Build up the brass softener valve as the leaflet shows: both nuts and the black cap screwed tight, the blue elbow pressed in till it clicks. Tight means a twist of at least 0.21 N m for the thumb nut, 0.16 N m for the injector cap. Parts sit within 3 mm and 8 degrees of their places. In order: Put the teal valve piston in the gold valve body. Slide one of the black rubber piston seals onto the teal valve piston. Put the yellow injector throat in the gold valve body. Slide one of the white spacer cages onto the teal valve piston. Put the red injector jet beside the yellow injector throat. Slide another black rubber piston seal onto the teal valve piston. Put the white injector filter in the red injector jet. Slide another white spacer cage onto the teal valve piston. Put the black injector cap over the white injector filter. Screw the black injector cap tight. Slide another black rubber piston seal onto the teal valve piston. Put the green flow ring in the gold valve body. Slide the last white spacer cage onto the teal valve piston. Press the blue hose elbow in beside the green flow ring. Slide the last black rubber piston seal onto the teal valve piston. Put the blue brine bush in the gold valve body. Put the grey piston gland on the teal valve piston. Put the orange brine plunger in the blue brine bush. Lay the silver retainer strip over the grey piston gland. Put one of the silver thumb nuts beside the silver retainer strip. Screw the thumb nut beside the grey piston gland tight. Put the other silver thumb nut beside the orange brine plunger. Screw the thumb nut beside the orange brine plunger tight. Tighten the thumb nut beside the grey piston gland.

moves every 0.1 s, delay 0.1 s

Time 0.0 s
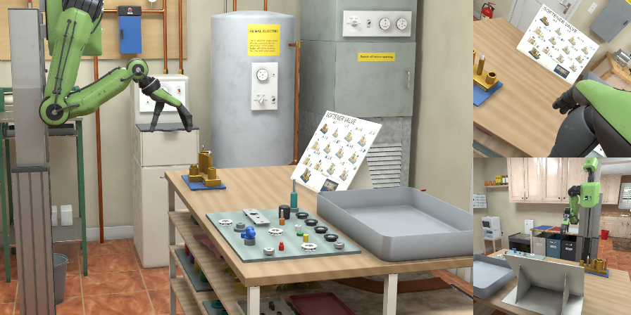C510 R450576815500600501597500524096t515488623i521606624m504606625r487607622e364558791

hold
Rm500498500
Ri498500500m500481499r500489501
Ri496500500m500456485r500458494
Ri495500500m502445462r502437467
Rm502459456r503450448
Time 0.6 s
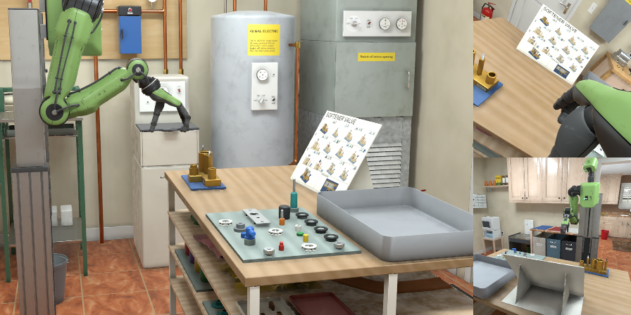C510 R450576815500600501597500524080t515488623i517606624m504561609r488562613e364558791

Ri498500500m502483469r502478458
Rr501496479
Rm500499494r500499493
Rm500500496r500500495
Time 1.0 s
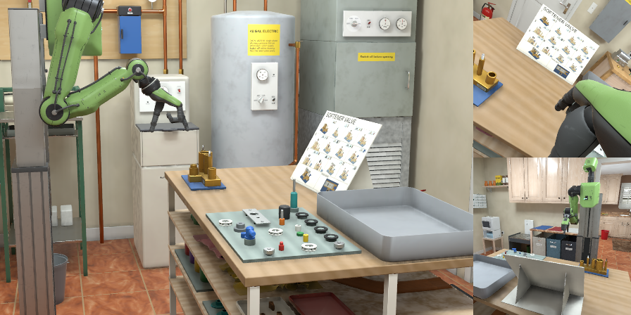C510 R450576815500600501597500524072t515488623i515605624m506544577r490539570e364558791

B500500503
Rr500501498 B500500510
B500500520
B500500531
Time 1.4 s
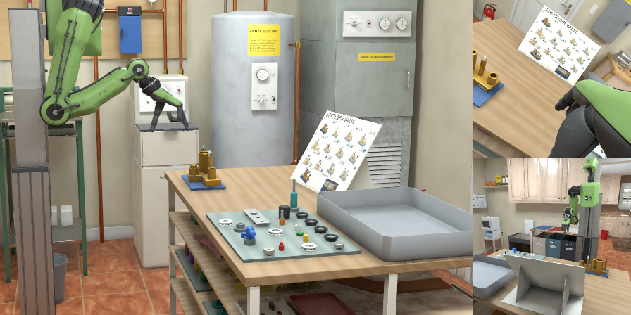C510 R451576818500600501596500526072t515488623i515605624m506544575r490540566e365558791

R500500501 B500500541
B500500549
R500500501 B500500557
B500500564
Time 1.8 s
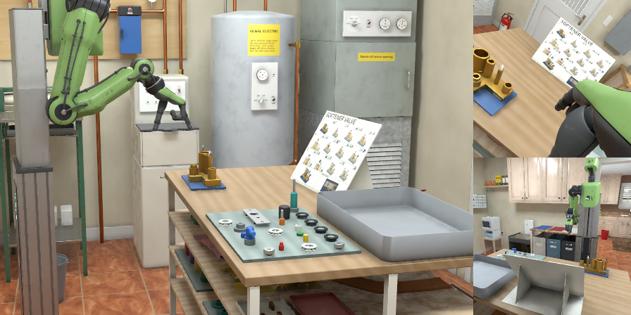C510 R452576831500600501592500540072t515488623i515605624m506544575r490540566e370558792

B500500570
B500500575
R500500501 B500500578
B500500581
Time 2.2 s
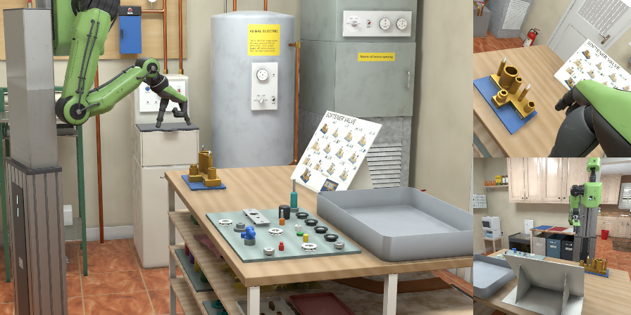C510 R451576848499600501583500556072t515488623i515605624m506544575r490540566e377558794

B500500582
B500500582
B500500580
B500500577
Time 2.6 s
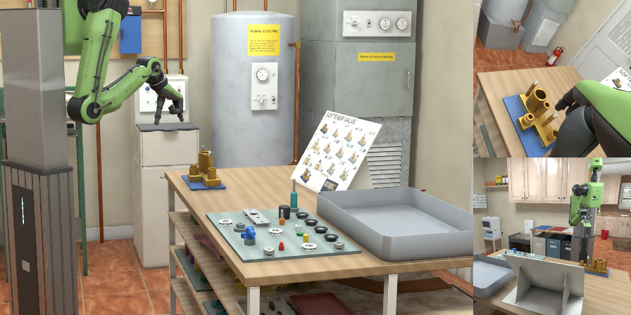C510 R444576869499600500567500575072t515488623i515605624m506544575r490540566e385558800

B500500573
B500500567
B500500561
B500500553
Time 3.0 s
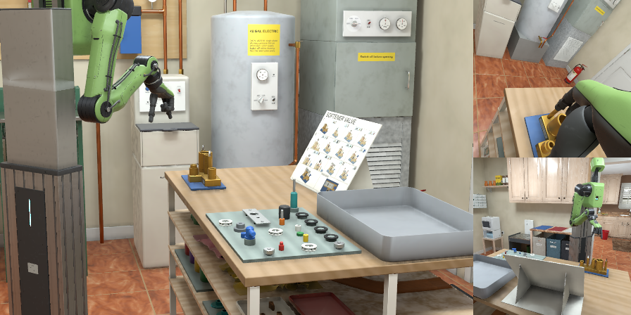C510 R433576888499600500548500588072t515488623i515605624m506544575r490540566e393558807

B500500545
B500500536
R500500499 B500500526
B500500515
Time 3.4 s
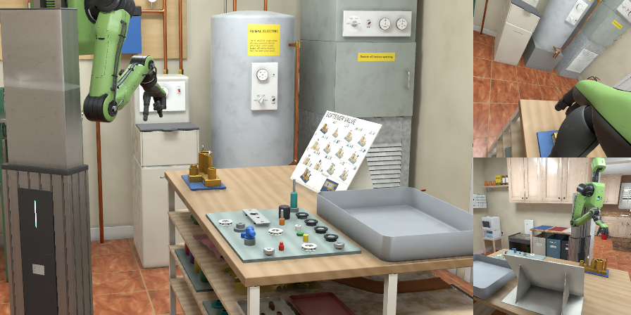C510 R427576896499600500537500593072t515488623i515605624m506544575r490540566e396558811

B499500507
B496500506
B491500513
R500499499 B484500524
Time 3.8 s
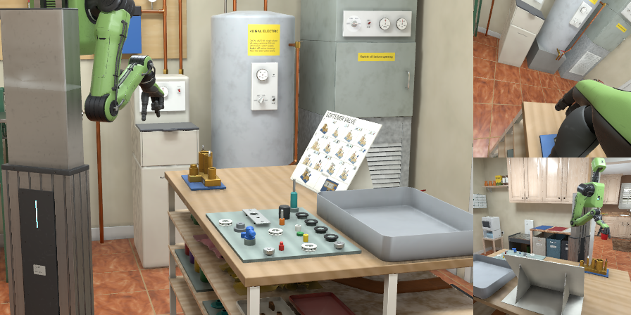C510 R425576896499600500535500594072t515488623i515605624m506544575r490540566e396558810

R499499499 B477499534
B470499544
B464498551
B460498558
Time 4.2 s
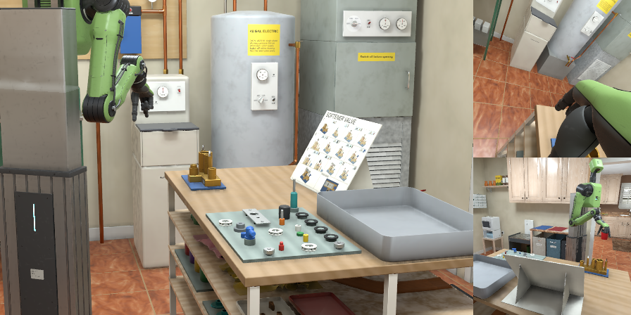C510 R412576892499600500523500597072t515488623i515605624m506544575r490540566e395558803

B456497565
R500500500 B451497570
B448497575
B446496578
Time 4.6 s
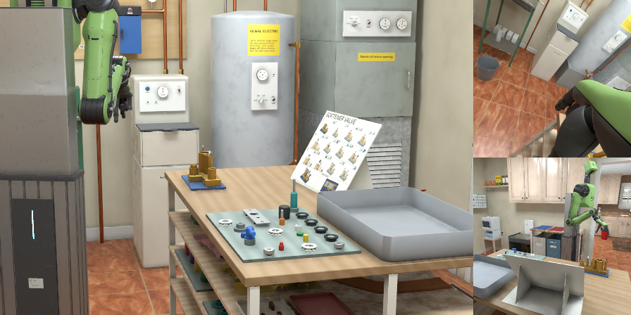C510 R394576882499600500503500600072t515488623i515605624m506544575r490540566e394558791

B444496582
R500500500 B443496582
B444496581
B445495581
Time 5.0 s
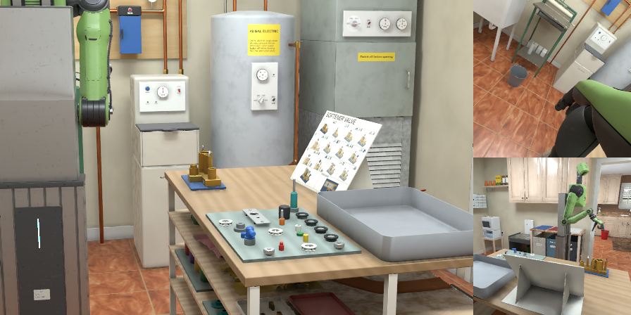C510 R374576865499600500478500598072t515488623i515605624m506544575r490540566e397558778

B447496578
B449496572
B453496567
B457497563
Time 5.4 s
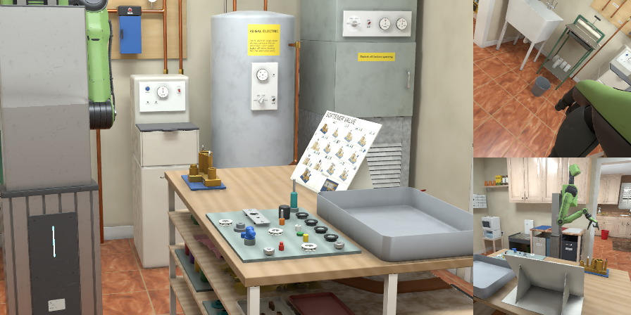C510 R361576846499600500457500590072t515488623i515605624m506544575r490540566e403558766

B461497554
B466498547
R500500501 B472498539
B479499530
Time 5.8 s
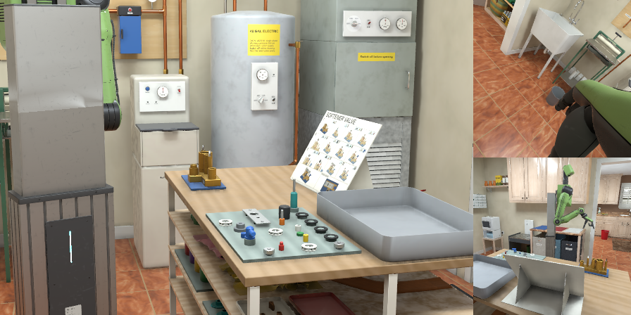C510 R355576831499600500444500583072t515488623i515605624m506544575r490540566e408558759

B485499521
B492499512
R500501501
hold
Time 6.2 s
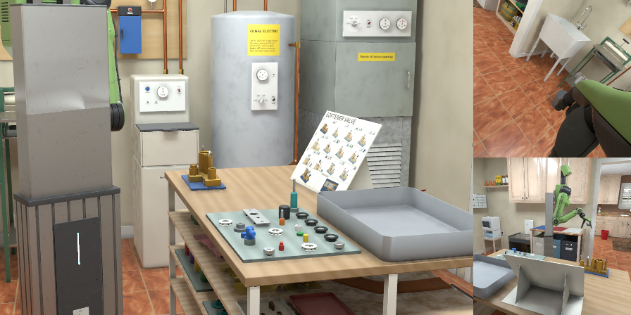C510 R354576827499600500441500581072t515488623i515605624m506544575r490540566e410558757

hold
hold
hold
hold
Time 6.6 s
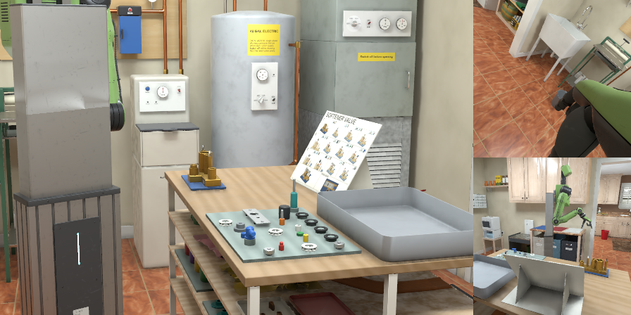C510 R354576827500600499441500580072t515488623i515605624m506544575r490540566e410558757

hold
hold
R500501500 B500500500
R500506500e500506500
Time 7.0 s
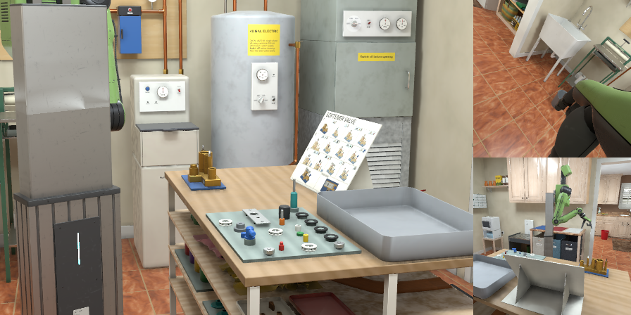C510 R354576828500600500441500580072t515488623i515605624m506544575r490540566e410558757

R500514500e500514500
R500520500e500520500
R500525500e501521498
R500527500e502521498
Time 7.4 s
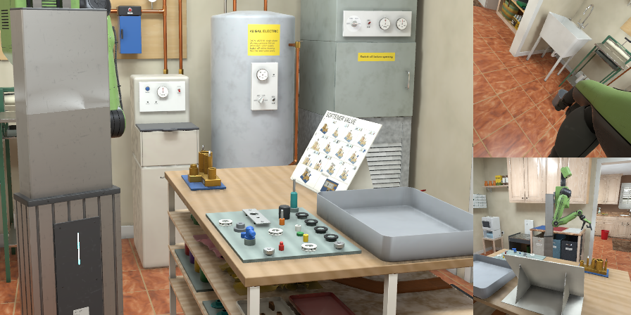C510 R354585828500600499441500580072t515488623i515606624m506544575r490540566e410565756

R500523500e501521499
R500520500e500521500
R500519500e500521500
R500521500e500521500
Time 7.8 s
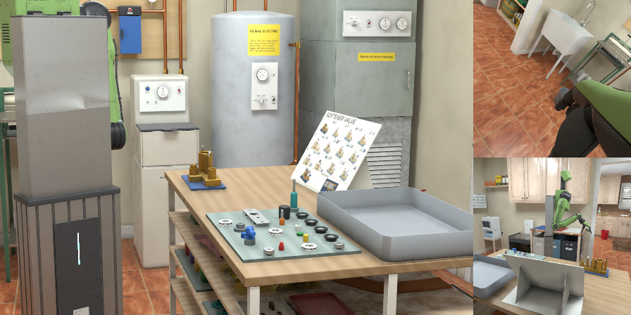C510 R354594827500600500441500580072t515488623i515606624m506544575r490540566e410574756

R500521500e500521500
R500520500e499521500
R500520500e499521501
R500518500e499522501
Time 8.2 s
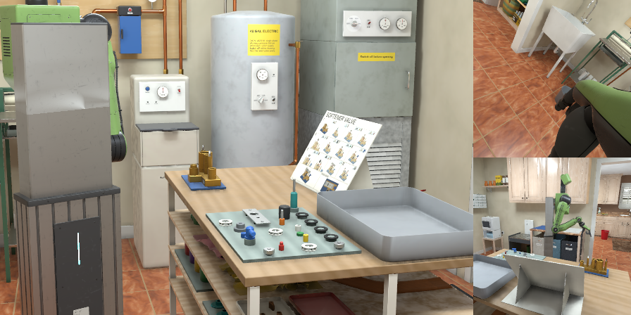C510 R354603827500600499441500580072t515488623i515606624m506544575r490540566e410583756

R500514500e498522503
hold
R500502500
hold
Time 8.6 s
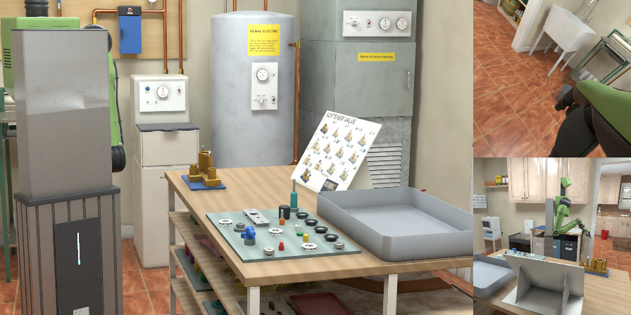C510 R354606828499600500441500580072t515488623i515606624m506544575r490540566e410589757

hold
hold
R505501511499501496500t500502501i500498501
R510502524499502492500t500510501i500490501
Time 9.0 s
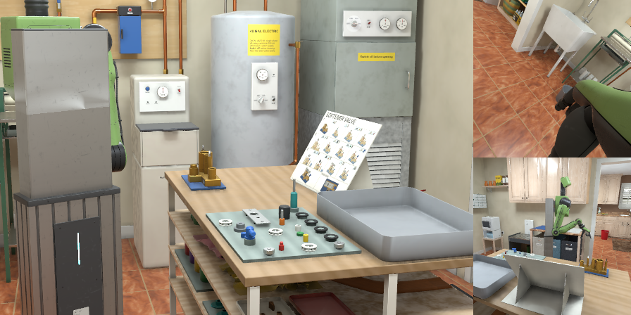C510 R355607829502600499441502581071t515488623i515605624m506544575r490540566e411590760

R516501536499504489500t500512501i500488501
R521500543499506486500t500513501i500488500
R524497546499507484500i500488500
R526495546499508484500i500486500
